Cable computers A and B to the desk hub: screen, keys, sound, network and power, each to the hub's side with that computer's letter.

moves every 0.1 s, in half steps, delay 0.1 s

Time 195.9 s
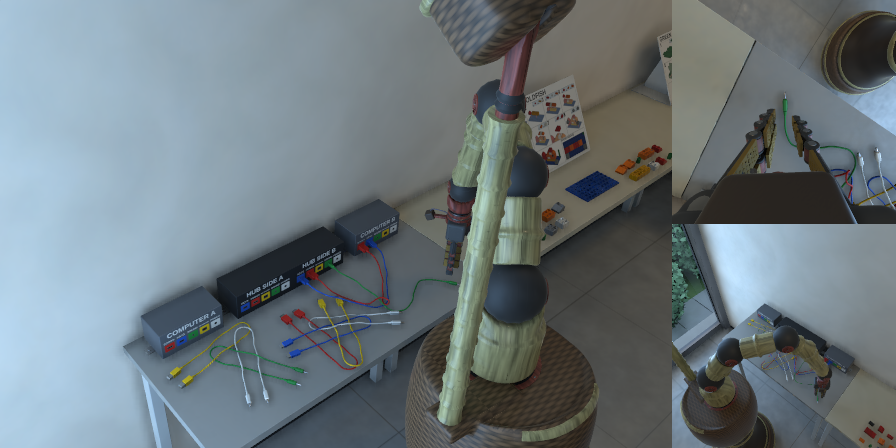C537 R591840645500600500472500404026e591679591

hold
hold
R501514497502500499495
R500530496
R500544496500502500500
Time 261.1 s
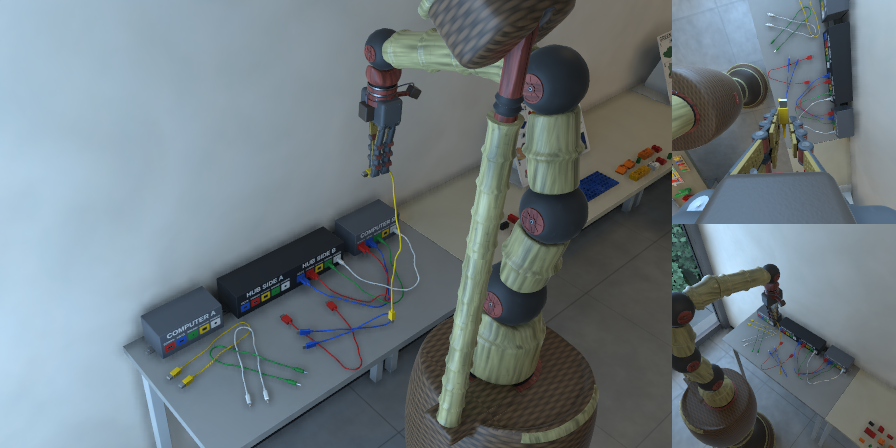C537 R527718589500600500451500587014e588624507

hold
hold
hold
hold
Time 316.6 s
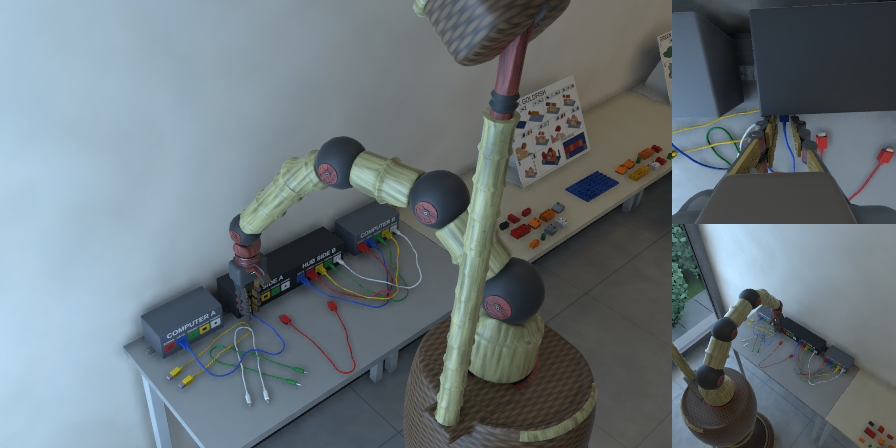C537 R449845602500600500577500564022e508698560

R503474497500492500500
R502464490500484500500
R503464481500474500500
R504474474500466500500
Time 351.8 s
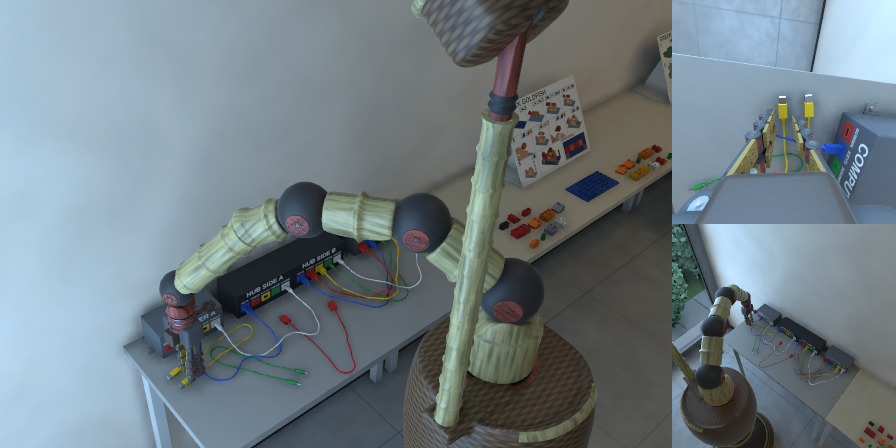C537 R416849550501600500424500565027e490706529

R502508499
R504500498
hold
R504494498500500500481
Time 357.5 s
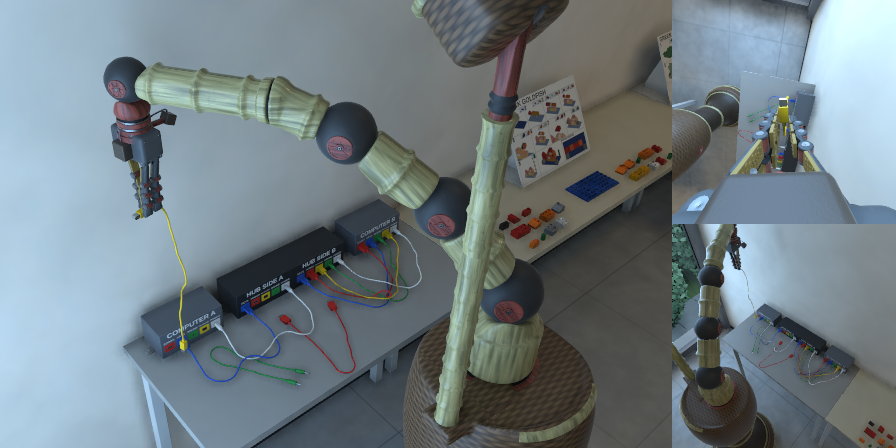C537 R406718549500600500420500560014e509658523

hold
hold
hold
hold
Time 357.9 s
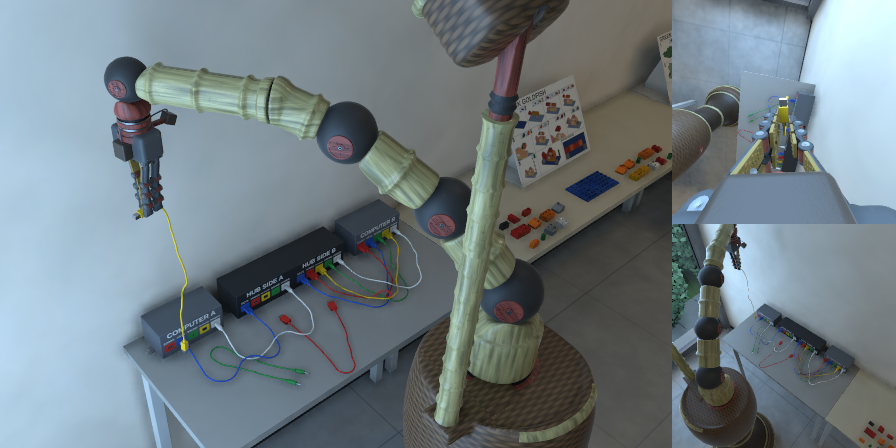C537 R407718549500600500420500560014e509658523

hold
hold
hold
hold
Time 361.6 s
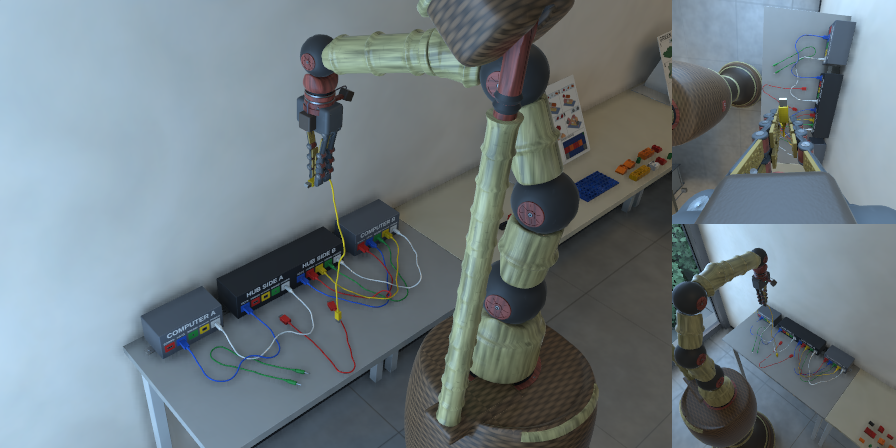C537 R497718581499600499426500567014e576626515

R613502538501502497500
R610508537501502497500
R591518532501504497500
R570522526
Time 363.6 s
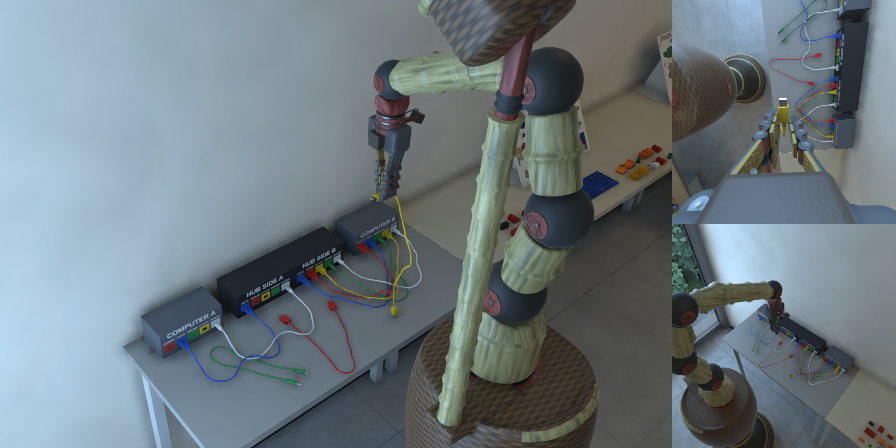C537 R532735590500600500439500579014e586626509

hold
R486510489500516500500
R468526477500532500500
R460534474500540500500
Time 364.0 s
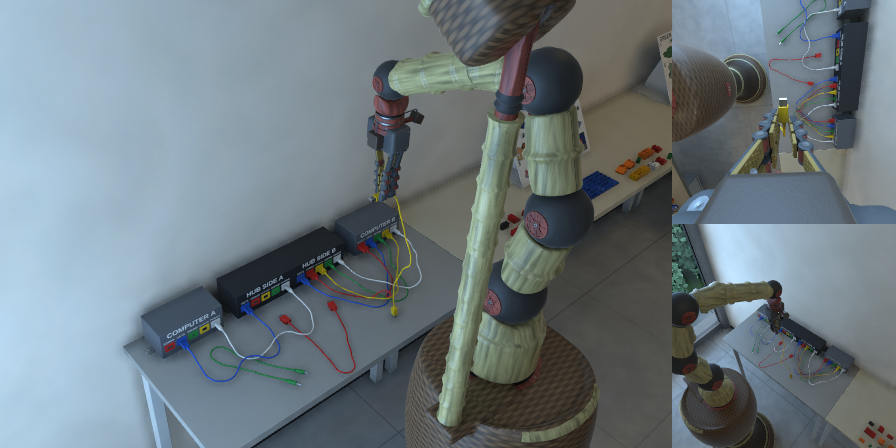C537 R531736590500600500442500581014e586626510

R463530479501540502500
R464530483499540503500
R463532486499540503500
R456540489499540503500
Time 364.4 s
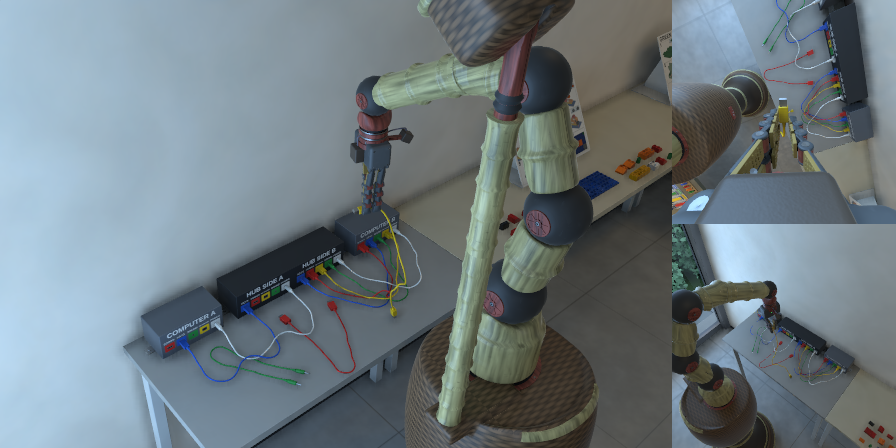C537 R523743585501600500466500594014e583627512

R448550490501540502500
R435564491501536502500
R426572495501530502500
R420578498
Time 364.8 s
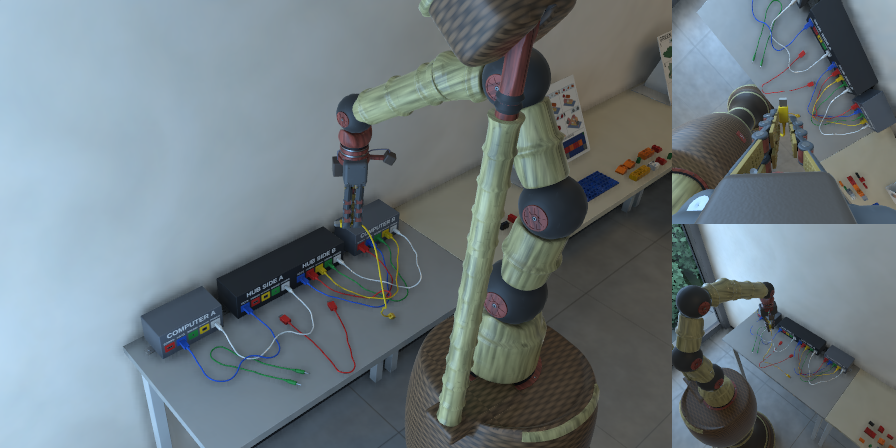C537 R512753583501600500493500600014e575629519

R419580500
R419578499499488503500
R420578496499476503500
R422576492502466504500
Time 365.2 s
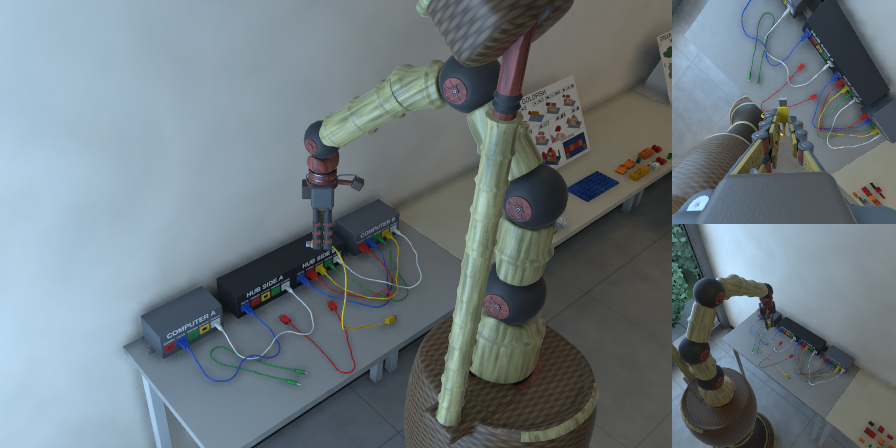C537 R495770583501600500498500600014e559636529

R425576487502460504500
R424574481501458502500
R424578476501460502500
R424578472501468502500
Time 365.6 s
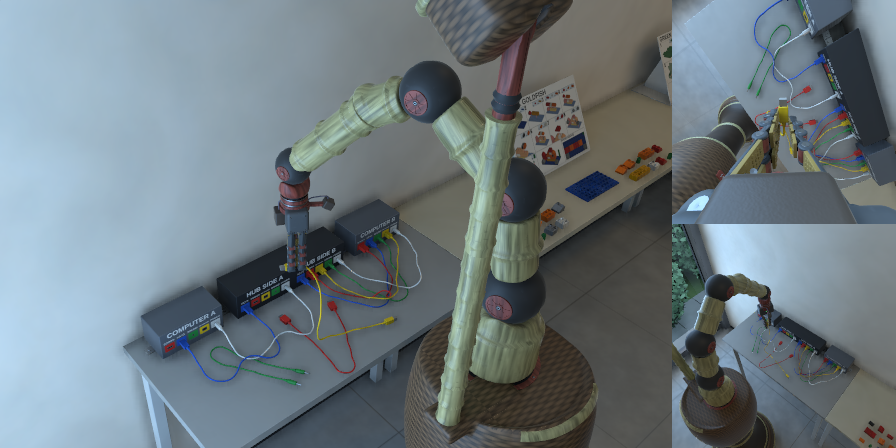C537 R479786581501600500474500597014e543646536

R425580468499478503500
R424578466499492503500
R426580465499508503500
R433574471502522504500
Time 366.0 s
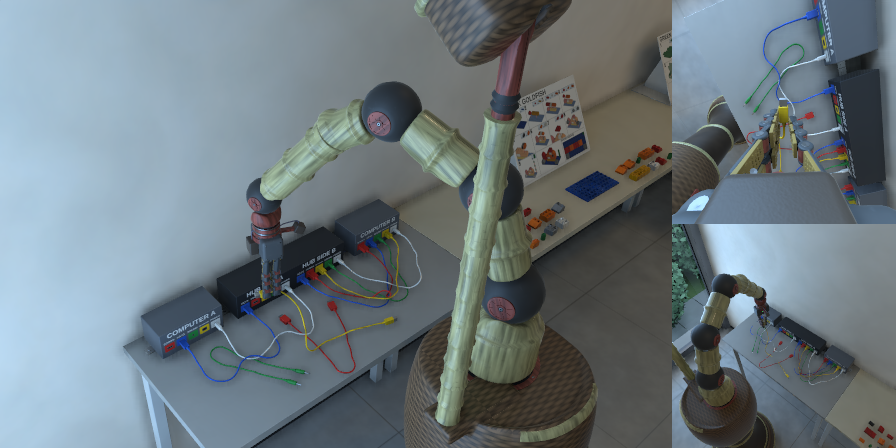C537 R464802575501600500460501592014e527658538

R439566476502534504500
R449552483500538504500
R457544491499540503500
R463536496499540503500
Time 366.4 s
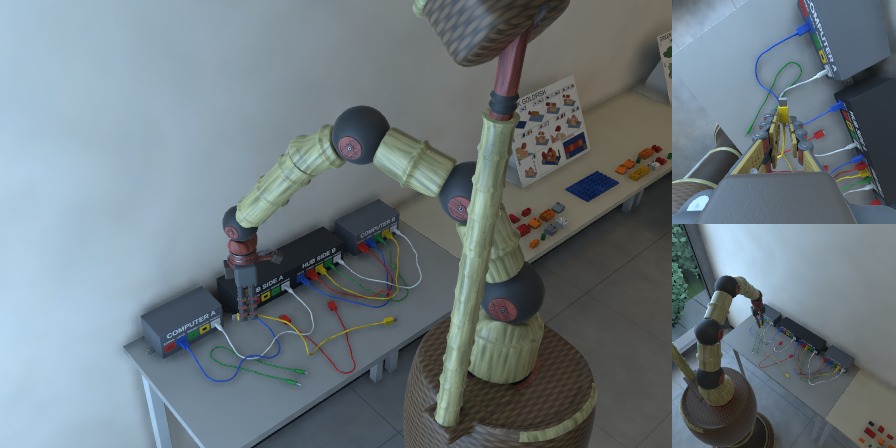C537 R451817569501600500479500598014e515669538

R467532499501540502500
R470528500501540502500
R472528501501540502500
R476526504501540502500
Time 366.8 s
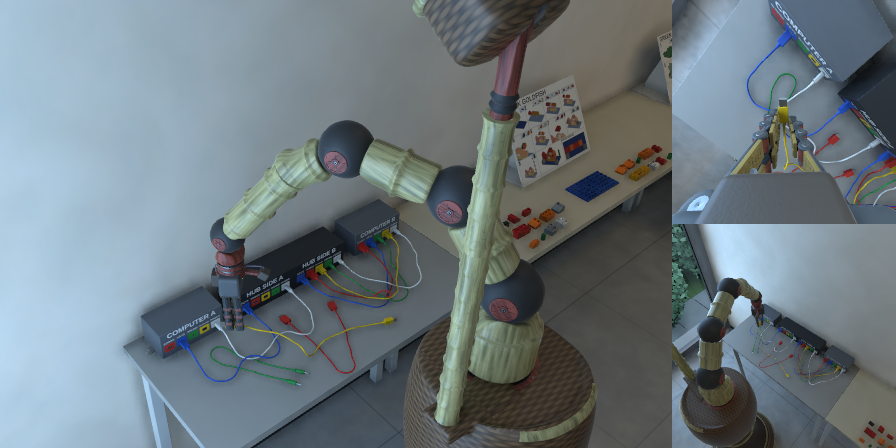C537 R443824569501600500507500600014e509678539

R478524505501540502500
R478522510501540502500
R480522509498542501500
R481520511498540501500
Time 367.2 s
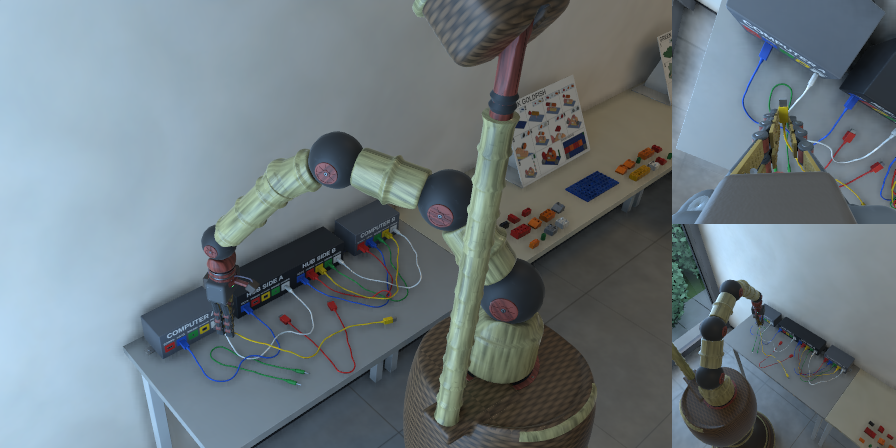C537 R438830570500600500535499594014e505684540

R481520511501540502500
R483522512501540502500
R483524512501540502500
R479528516501536502500
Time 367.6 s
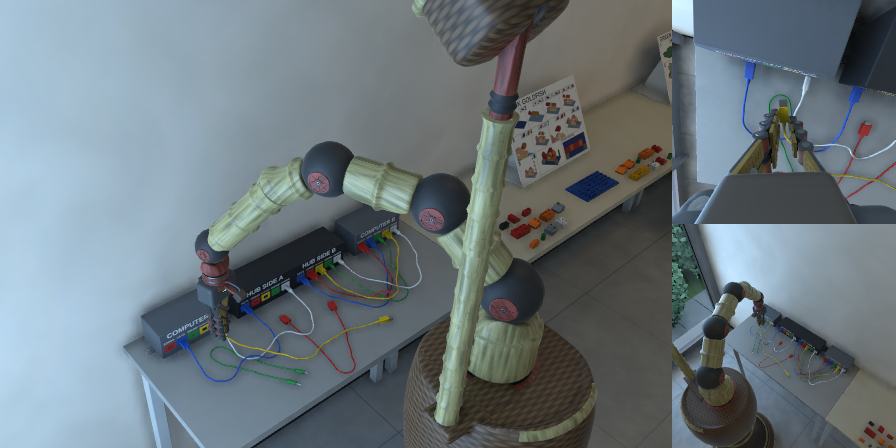C537 R433835573501600500560500580014e502691542

R479534518501532502500
R480536520501520502500
R486534517501510502500
R493518510
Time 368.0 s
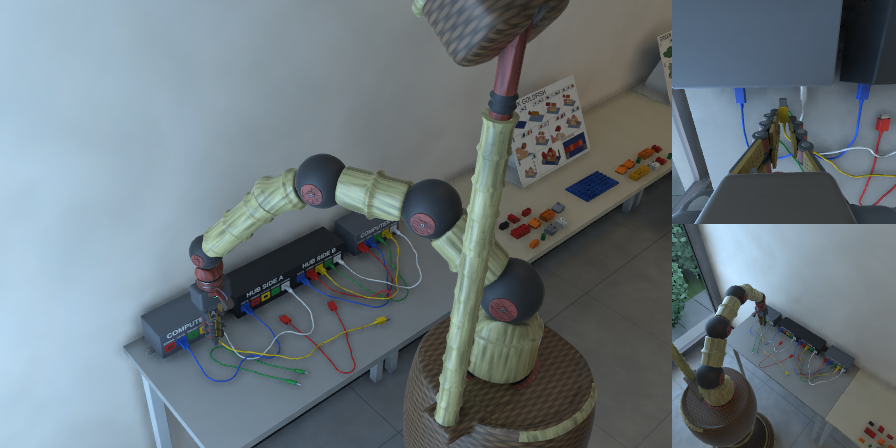C537 R429843576501600500576500565014e498699544

hold
R502494499
hold
hold
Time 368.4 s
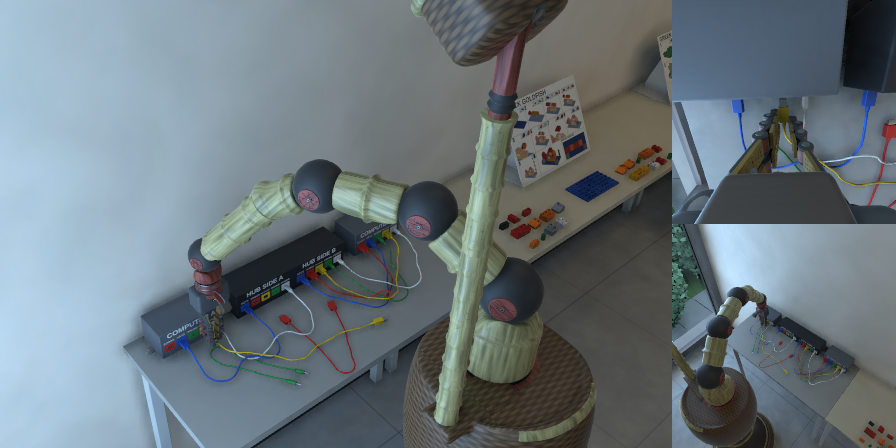C537 R428845577500600500577500564014e497702545

R499496503
R496496506
R494496511
R493496514
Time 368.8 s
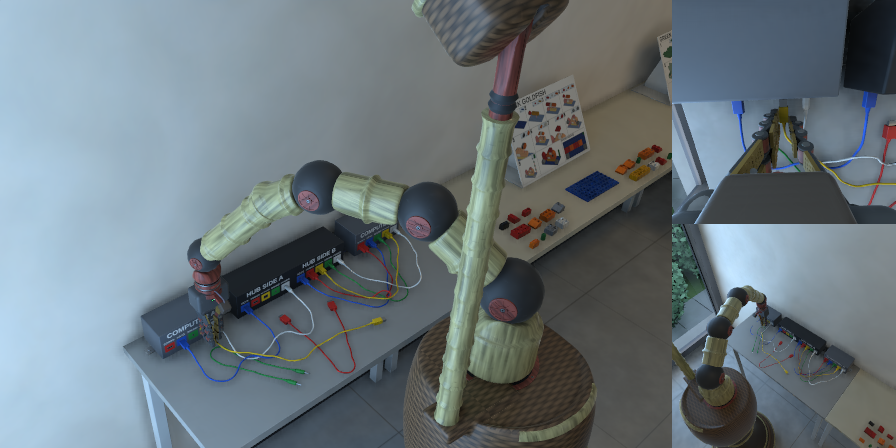C537 R427846578500600500577500564014e497703545

R490496517
R486494519
R482492523
R481490526
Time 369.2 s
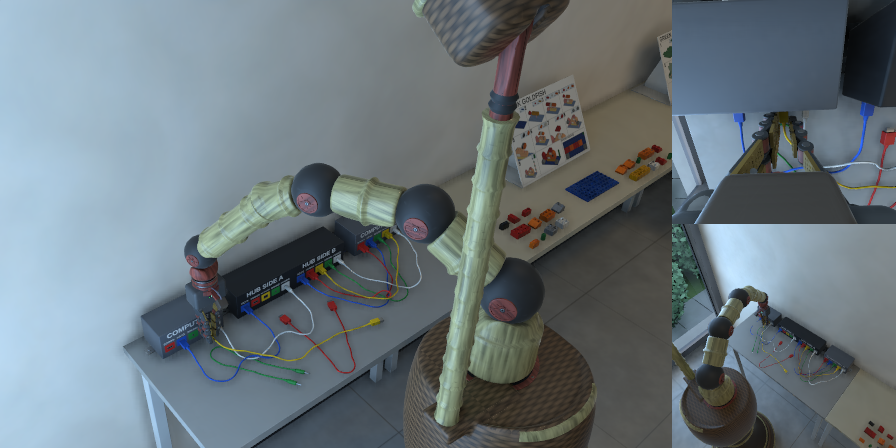C537 R425846581501600500576500565014e496706547

R482490523
hold
R493492510504500505500
R498496501
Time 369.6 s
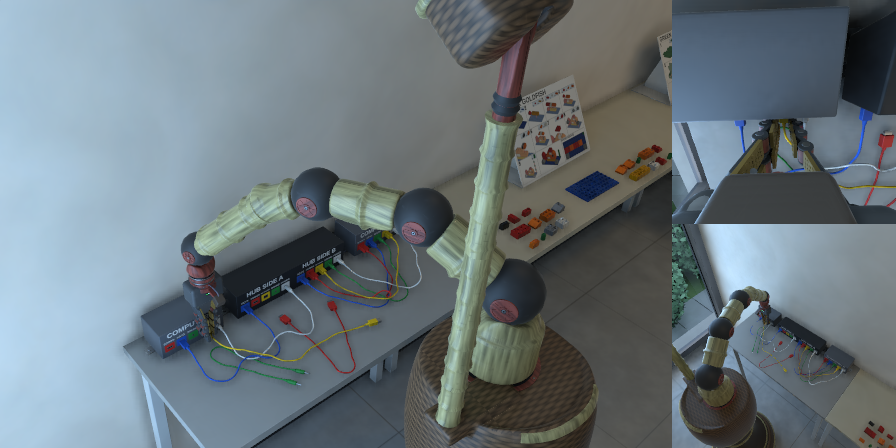C537 R424846582502600498576500565014e496709548

R503496497
R505496496
hold
hold
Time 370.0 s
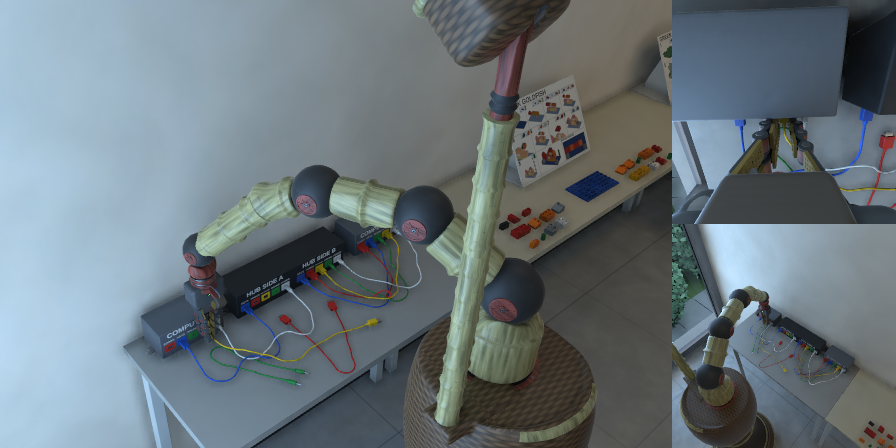C537 R424846582501600499576500565014e496707547

R505494498501502502510
R505494498500502500506
hold
hold
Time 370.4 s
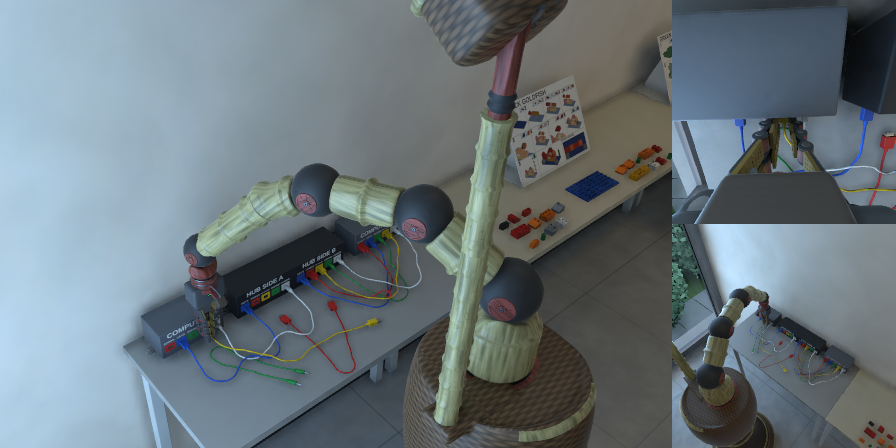C537 R424846582500600500576500565014e496706547

hold
hold
R502494499
R506478499501502502500
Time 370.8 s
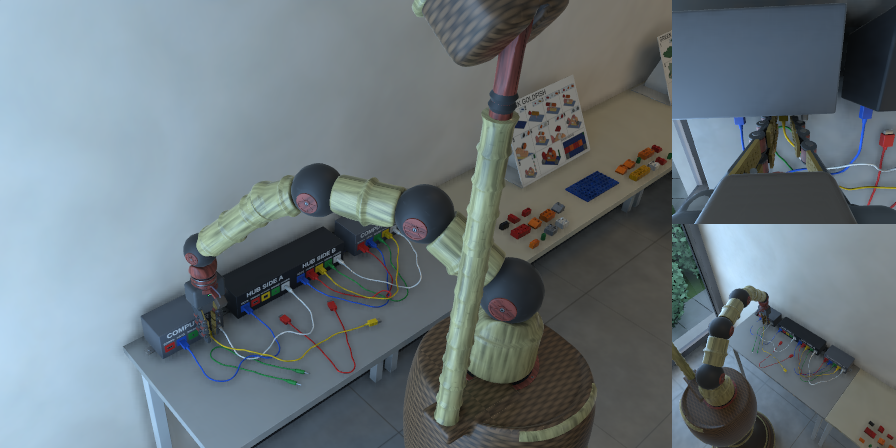C537 R424846581500600500576500564020e496706547

R514460503501506502500
R534450507500518500500
R555456511500530500507
R571468513500536500500
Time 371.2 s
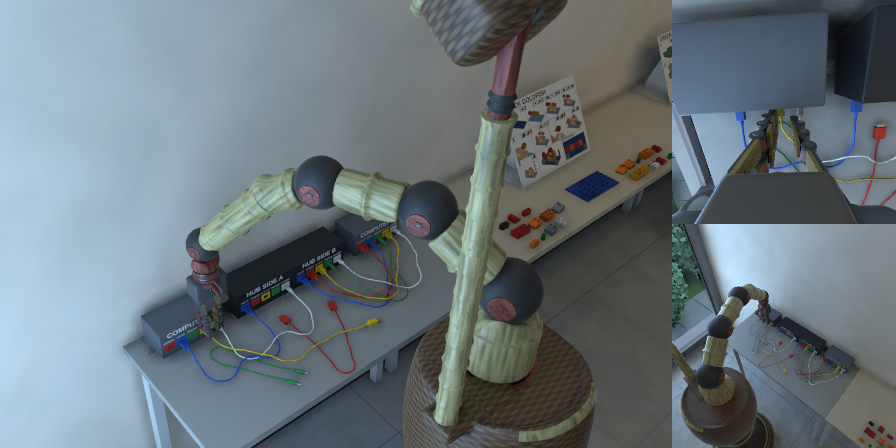C537 R427840582500600500580500560020e499700547

R578482514500538500500
R580490513499540498500
R582496512499540498500
R582496512500538500500
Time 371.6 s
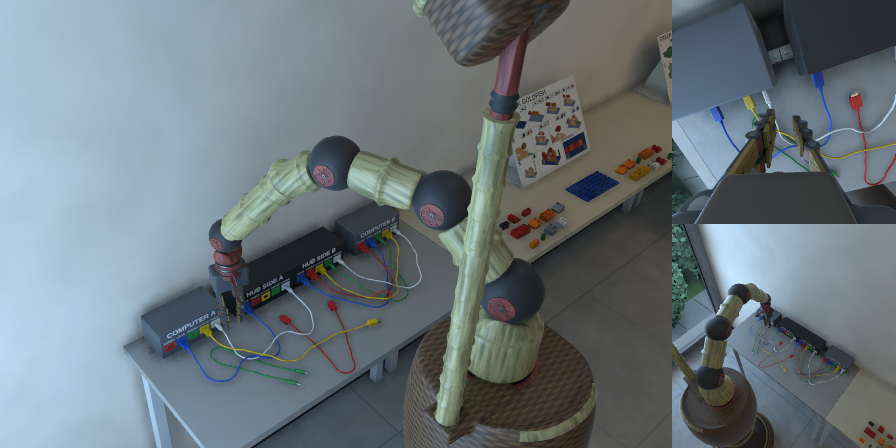C537 R439836584500600500591500541027e506690549

R583498514500538500500
R584496513500538500500
R584496513499540498500
R582496512499538498500
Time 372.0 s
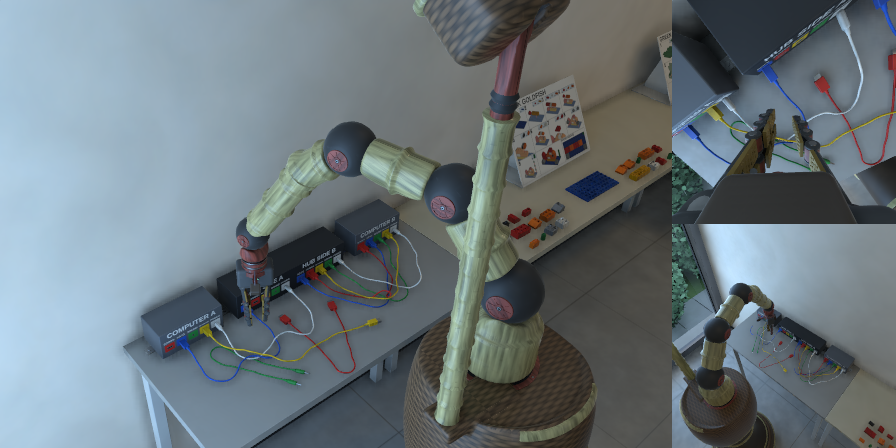C537 R457836588500600500599500511027e513683552

R582498512500538500500
R582498512500538500500
R584496513500540500500
R583496514499538498500
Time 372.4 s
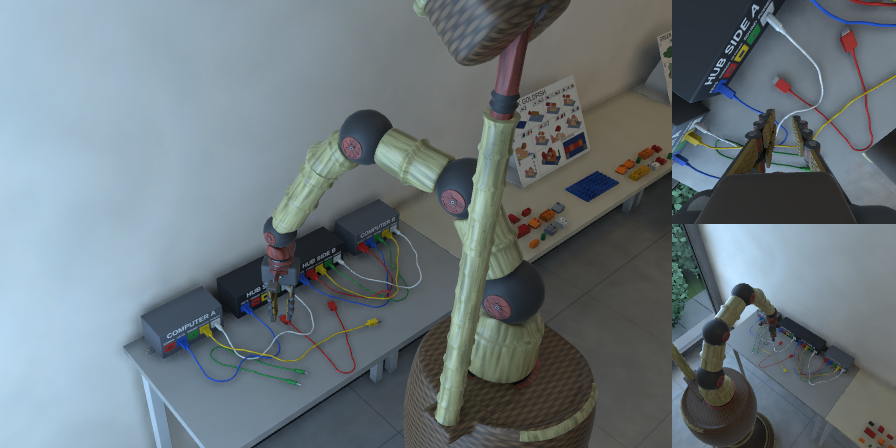C537 R474836590500600500599501484027e521679555

R584498513499538498500
R583498514500538500500
R583496514500540500500
R582496512500538500500
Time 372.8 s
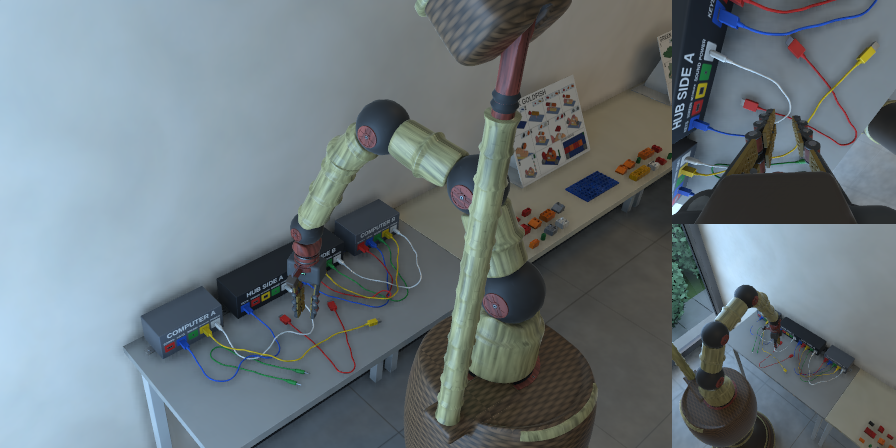C537 R490836593500600500591500458027e529675558

R582496512499538498500
R584498511499538498500
R583498514500540500500
R583502514502538499500
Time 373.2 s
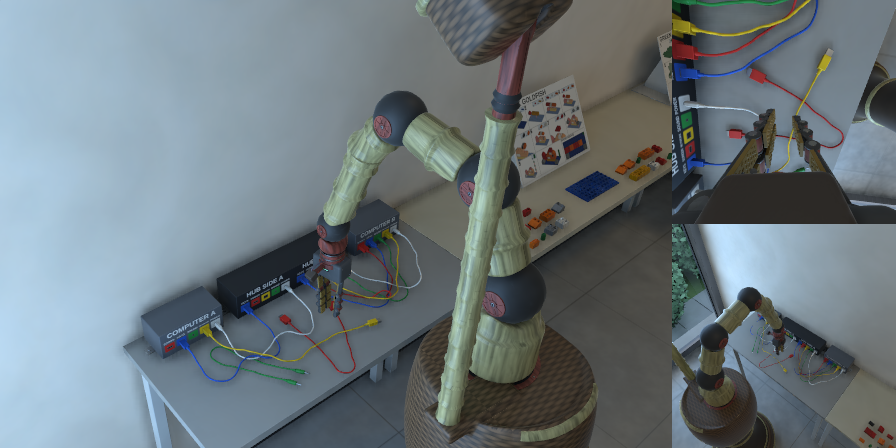C537 R506836596500600499576500435027e537672562

R580506513502538499500
R577512510499536498500
R568516512500534500500
R556518508500528500500
